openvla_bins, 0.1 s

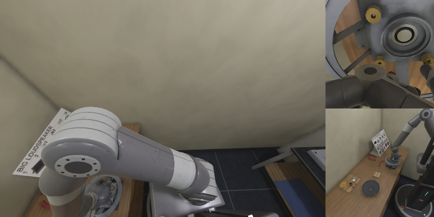R -295 452 642, 9 32 94, -99 -6 11, 25, tips 0 30 122, 30 -53 61, 0 78 180, -30 -55 58. Base. Camera 865, 0 -66 -76

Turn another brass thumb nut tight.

121 137 121 128 128 128 30 128 128 128 128 128 128 128 128 128 128 128 128 128 128 128
